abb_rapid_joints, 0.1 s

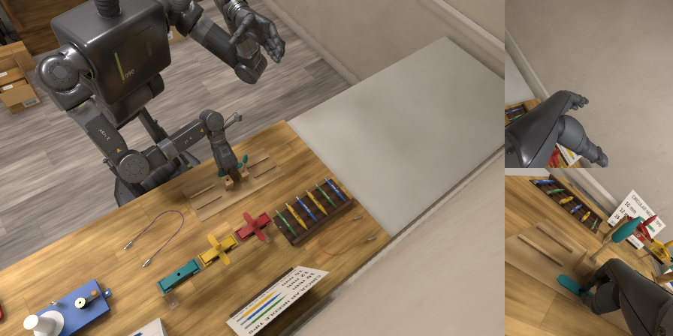R joints 45 4 -76 91 6 -100 91, 424 48 25, 0 0 -100, 95 -32 1, 0, tips 15 38 123, 16 56 125, 7 44 68, -10 40 60, -21 40 54. L joints 62 15 -10 134 30 -96 114, 442 101 589, 51 -86 1, -86 -51 4, 96, tips 15 12 123, 21 -106 124, 4 -106 125, -13 -107 122, -28 -104 102. Torso joints 365. Base. Camera 801 -465 1142, -24 45 -86, 78 61 10
T_ROB_R: MoveAbsJ [44.6,3.7,-76.4,90.8,6.3,-100.3,90.8], vmax, fine, tool0;
T_ROB_R: g_MoveTo 0.0;
T_ROB_R: Set_thumb [15.3,37.5,123.5];
T_ROB_R: Set_index [16.4,56.1,124.6];
T_ROB_R: Set_middle [6.6,43.9,68.0];
T_ROB_R: Set_ring [-9.6,40.3,60.3];
T_ROB_R: Set_little [-21.2,39.7,54.5];
T_ROB_L: MoveAbsJ [61.7,15.0,-10.4,134.1,29.6,-96.0,114.1], vmax, fine, tool0;
T_ROB_L: g_MoveTo 96.0;
T_ROB_L: Set_thumb [15.0,12.0,123.1];
T_ROB_L: Set_index [21.1,-105.6,124.2];
T_ROB_L: Set_middle [4.0,-106.2,125.3];
T_ROB_L: Set_ring [-12.6,-106.9,121.5];
T_ROB_L: Set_little [-28.2,-104.4,102.2];
Set_torso [365.2];
Set_base [0.0,0.0,0.0];

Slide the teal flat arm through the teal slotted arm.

T_ROB_R: MoveAbsJ [44.9,3.6,-76.0,91.6,6.7,-101.2,90.5], vmax, fine, tool0;
T_ROB_R: Set_thumb [16.3,45.6,120.4];
T_ROB_R: Set_index [17.5,48.4,121.6];
T_ROB_R: Set_middle [6.6,43.9,65.8];
T_ROB_R: Set_ring [-9.7,40.4,58.6];
T_ROB_R: Set_little [-20.9,39.9,53.6];
Set_base [-0.1,0.2,0.0];
